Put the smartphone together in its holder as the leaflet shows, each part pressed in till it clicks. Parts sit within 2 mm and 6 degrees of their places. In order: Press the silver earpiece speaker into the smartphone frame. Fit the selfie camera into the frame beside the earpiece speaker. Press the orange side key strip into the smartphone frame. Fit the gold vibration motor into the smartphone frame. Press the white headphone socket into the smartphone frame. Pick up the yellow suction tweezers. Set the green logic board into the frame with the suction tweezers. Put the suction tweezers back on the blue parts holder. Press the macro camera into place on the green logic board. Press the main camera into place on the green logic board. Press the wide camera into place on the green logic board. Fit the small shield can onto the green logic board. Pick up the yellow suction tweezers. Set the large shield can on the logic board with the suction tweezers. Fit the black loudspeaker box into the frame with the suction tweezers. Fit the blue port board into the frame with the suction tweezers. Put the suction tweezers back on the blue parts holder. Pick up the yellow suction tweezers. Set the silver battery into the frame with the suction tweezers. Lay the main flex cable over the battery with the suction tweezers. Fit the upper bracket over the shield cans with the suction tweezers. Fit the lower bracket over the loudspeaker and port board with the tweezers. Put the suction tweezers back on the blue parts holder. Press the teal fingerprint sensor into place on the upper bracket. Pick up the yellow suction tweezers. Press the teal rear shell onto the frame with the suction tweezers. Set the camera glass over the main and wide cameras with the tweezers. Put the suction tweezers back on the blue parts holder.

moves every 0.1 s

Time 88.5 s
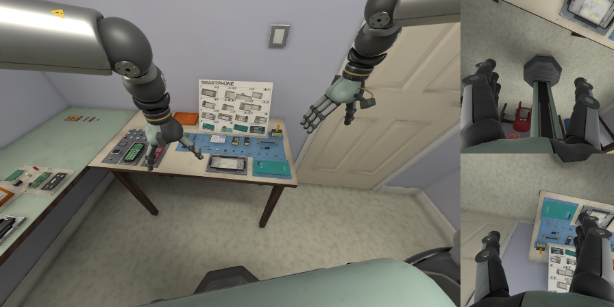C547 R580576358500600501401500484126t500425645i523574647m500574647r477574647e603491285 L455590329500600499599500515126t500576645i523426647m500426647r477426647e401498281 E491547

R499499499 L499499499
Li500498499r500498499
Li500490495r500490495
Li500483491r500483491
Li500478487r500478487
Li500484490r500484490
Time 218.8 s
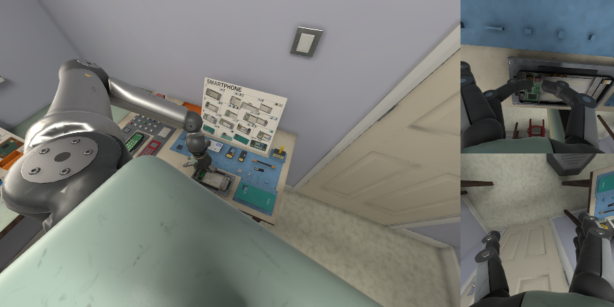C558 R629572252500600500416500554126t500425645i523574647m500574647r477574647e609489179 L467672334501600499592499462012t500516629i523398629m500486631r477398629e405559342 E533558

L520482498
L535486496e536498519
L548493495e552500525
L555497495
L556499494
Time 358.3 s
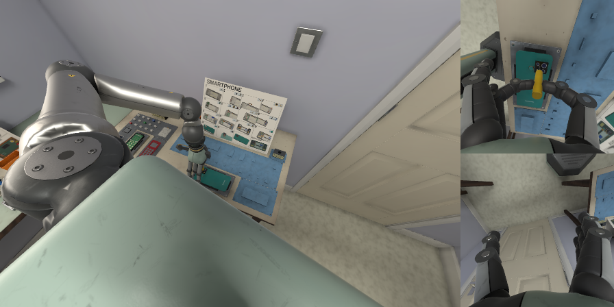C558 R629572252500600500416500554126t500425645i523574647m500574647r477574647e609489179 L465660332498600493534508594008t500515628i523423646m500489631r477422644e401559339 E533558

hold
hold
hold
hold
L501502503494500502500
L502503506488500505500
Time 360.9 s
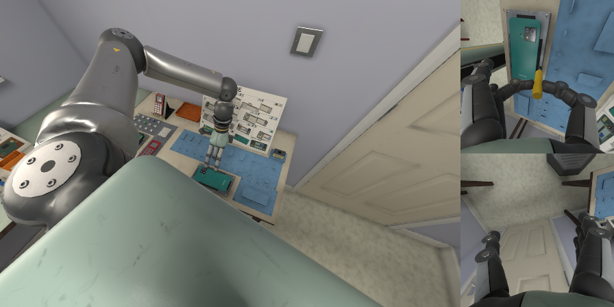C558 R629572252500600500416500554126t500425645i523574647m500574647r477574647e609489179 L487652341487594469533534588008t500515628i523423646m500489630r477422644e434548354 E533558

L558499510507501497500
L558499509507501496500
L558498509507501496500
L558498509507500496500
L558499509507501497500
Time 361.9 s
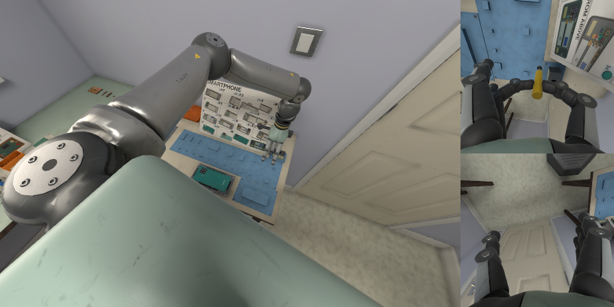C558 R629572252500600500416500554126t500425645i523574647m500574647r477574647e608489179 L551653354496600492538509592008t500515628i523423646m500489630r477422644e488549348 E533558

L535504512
L522503509
L510501505501500499500
hold
L498499500501500499500
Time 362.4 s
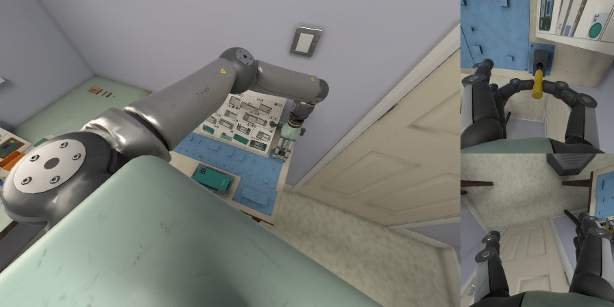C558 R629572252500600500416500554126t500425645i523574647m500574647r477574647e608489179 L562654359497600493538508592008t500515628i523423646m500489630r477422644e500552340 E533558

L498499500
hold
hold
hold
L497499499
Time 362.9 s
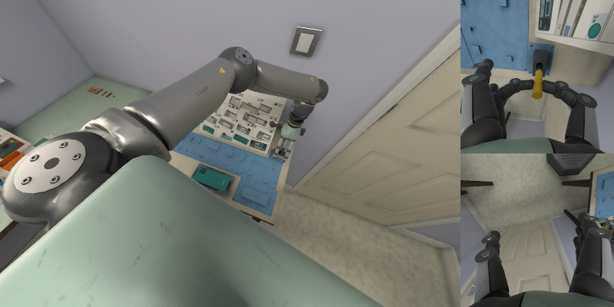C558 R629572252500600500416500554126t500425645i523574647m500574647r477574647e608489179 L562654359497600493538507592008t500515628i523423646m500489630r477422644e500552341 E533558

L496500499
hold
hold
hold
L499502499
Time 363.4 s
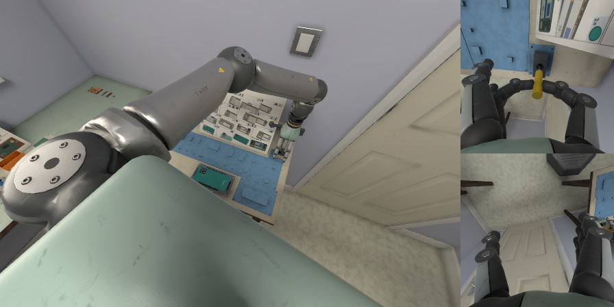C558 R629572252500600500416500554126t500425645i523574647m500574647r477574647e608489179 L562654359497600493538507592008t500515628i523423646m500489630r477422644e500552341 E533558

L499505499
L499508500
L498510500501500499500
L498512499
L498511500
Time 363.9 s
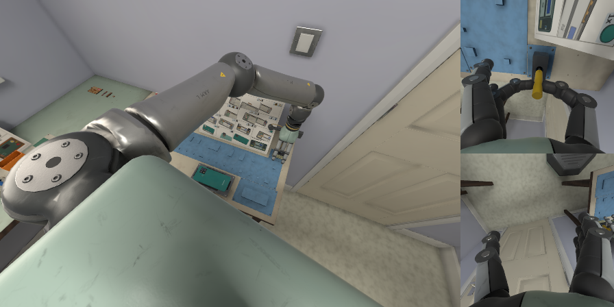C558 R629572252500600500416500554126t500425645i523574647m500574647r477574647e608489179 L562660359498600494538506592008t500515628i523423646m500489630r477422644e500555341 E533558

L499509500
L498507500
L498507499
L498506499
L499504499
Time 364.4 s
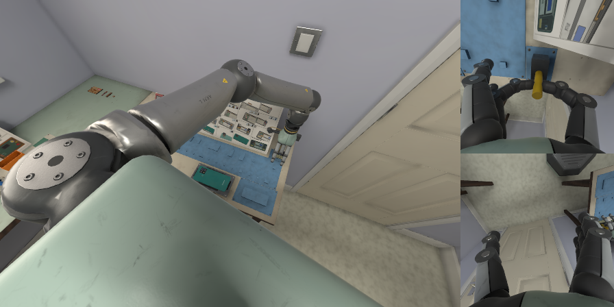C558 R629572252500600500416500554126t500425645i523574647m500574647r477574647e608489179 L562664359498600494538506592008t500515628i523423646m500489630r477422644e501559340 E533558

L499503500
hold
hold
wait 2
Lt500485490m500525481r500500501
Lt500495497m500510495r500500501
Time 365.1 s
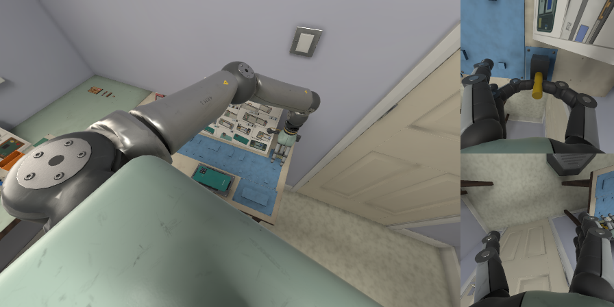C558 R629572252500600500416500554126t500425645i523574647m500574647r477574647e608489179 L562665359498600494538506592008t500515628i523423646m500489630r477421645e501559339 E533558

Lt500501500m500501500r500501500
Lm500499500r500501500
Lt500501500
Lm500499499
Lt500503499i500498499m500497499r500498499
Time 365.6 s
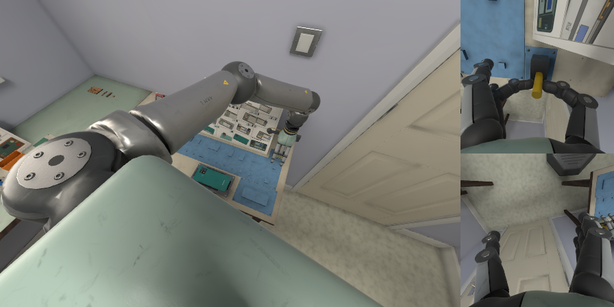C558 R629572252500600500416500554126t500425645i523574647m500574647r477574647e608489179 L562665359498600494538506592012t500517628i523423646m500487631r477422645e501559339 E533558

Lt500507500i500491495m500493499r500490495
Lt500510501i500486492m500490500r500486492
Lt500506501i500483490m500493500r500486492
Lt500502500i500487491m500497500r500487492
Lt500499500i500489492r500490493
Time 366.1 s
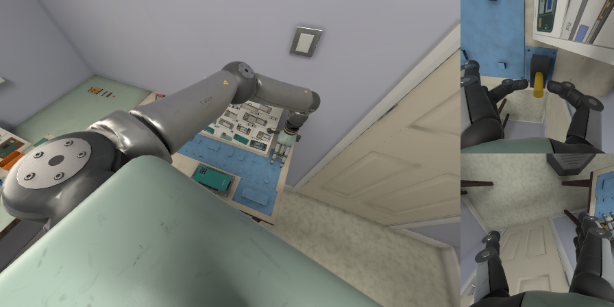C558 R629572252500600500416500554126t500425645i523574647m500574647r477574647e608489179 L562665359498600494538506592028t500524629i523405635m500479630r477405635e501559339 E533558

Li500492493r500491493
Lr500494495
Li500496497
hold
hold
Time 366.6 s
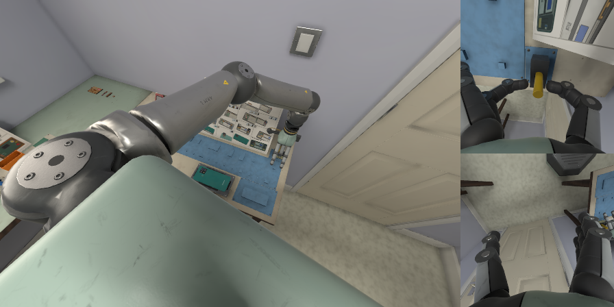C558 R629572252500600500416500554126t500425645i523574647m500574647r477574647e608489179 L562665359498600494538506592026t500523629i523397629m500479630r477398629e501559339 E533558

L498488499
L498477499
L497468499
L492465496
L480469491
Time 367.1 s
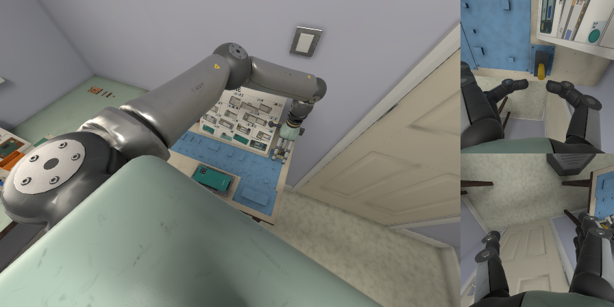C558 R629572252500600500416500554126t500425645i523574647m500574647r477574647e608489179 L560651358498600495538506592026t500523629i523397629m500479630r477398629e497551343 E533558

L467477485
L457481481e457484520
L452483481t500502500m500498500e454484518
L448486483t500506500m500494500e452488515
L448488485500500500500t500509500m500491500e451491512
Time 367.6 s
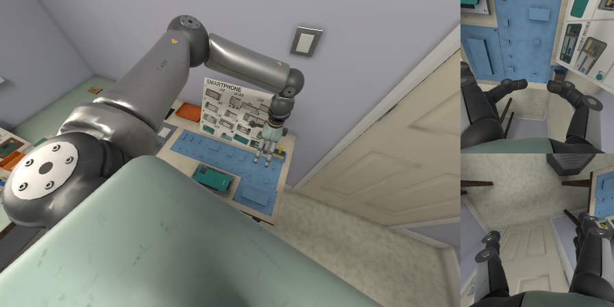C558 R629572252500600500416500554126t500425645i523574647m500574647r477574647e608489179 L536642348499600495538505592032t500525629i523397629m500476630r477398629e473542353 E533558

L445490487t500511502m500489502e449494509
L446491489500500500500t500512507m500488507e450493505
L445492490501500500500t500513512m500488512
L445491490t500511514m500492513
L445490490501500500500t500511511m500489510
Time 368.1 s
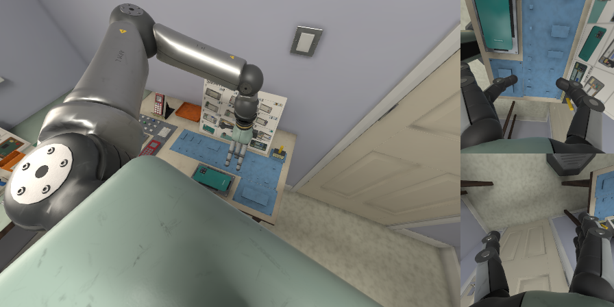C558 R629571252500600500416500554126t500425645i523574647m500574647r477574647e608489179 L507637342500600497539502592066t500542641i523397629m500459643r477398629e444538355 E533558

L446491489t500511506m500489505
L446491489501500499500t500511502m500488502
L450492490t500512500m500488500
L459493492t500513499m500488500
L470495494t500513500m500488500
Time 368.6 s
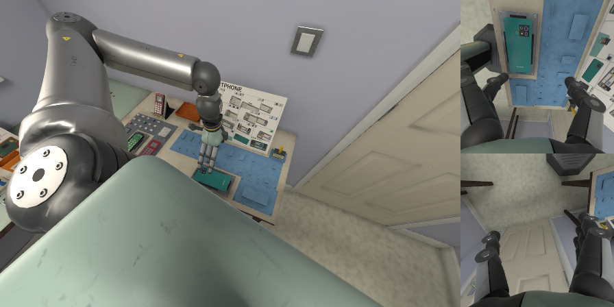C558 R629571252500600500416500554126t500425645i523574647m500574647r477574647e609489179 L482633337501600499539500592101t500560645i523397629m500441647r477398629e415540347 E533558

L481496496501500501500t500512500m500488500
L491498498t500512500m500488500
L497499499t500509500m500490500
Lt500507500
hold
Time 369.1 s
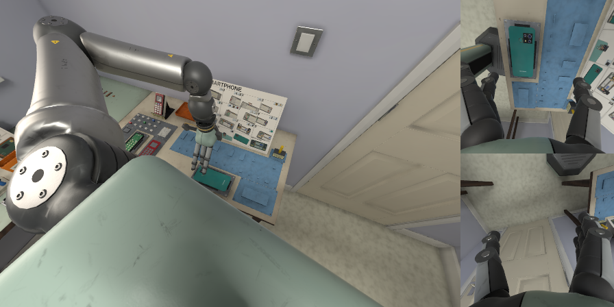C558 R629571252500600500416500554126t500425645i523574647m500574647r477574647e609489179 L478632336501600500539500592126t500574645i523397629m500426647r477398629e409540344 E533558

hold
hold
L499499499
hold
hold
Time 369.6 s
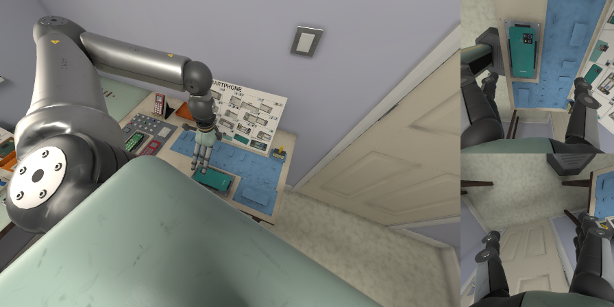C558 R629571252500600500416500554126t500425645i523574647m500574647r477574647e609489179 L478632336501600500539500592126t500575645i523397629m500426647r477398629e409540344 E533558

hold
hold
hold
hold
hold
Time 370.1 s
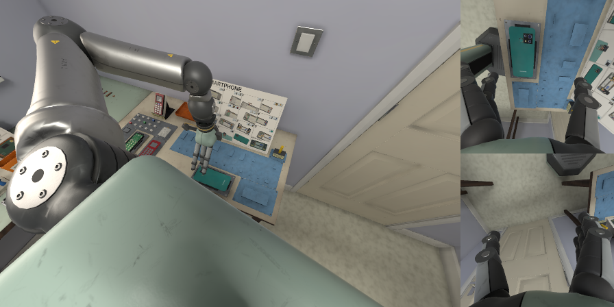C558 R629571252500600500416500554126t500425645i523574647m500574647r477574647e609489179 L478632336501600500539500592126t500575645i523397629m500426647r477398629e409540344 E533558

done
